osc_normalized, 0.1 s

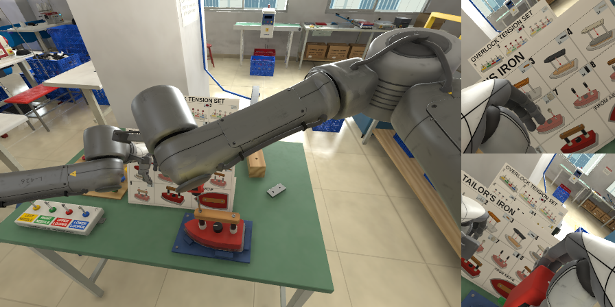R 485 160 332, 0 1 -100, 100 0 0, 35, tips 14 24 134, 26 75 135, 7 76 135, -11 46 60. L 567 329 202, 0 0 -100, -100 0 0, 43, tips 14 -21 134, 25 -80 135, 6 -80 135, -11 -43 71. Base. Head 8 40. Camera 138 15 687, 76 10 -65, 14 -99 0

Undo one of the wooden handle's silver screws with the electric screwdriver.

[0.000, 0.000, 0.000, 0.000, 0.000, 0.000, 0.60, 0.000, 0.000, 0.000, 0.000, 0.000, 0.000, 0.000, 0.000, 0.000, 0.000, 0.000, 0.000, 0.000, 0.000, 0.000, 0.000, 0.000, 0.000, 0.17, 0.000, 0.000, 0.000, 0.000, 0.000, 0.000, 0.000, 0.000, 0.000, 0.000, 0.000, 0.000, 0.000, 0.000, 0.000, 0.000, 0.000]
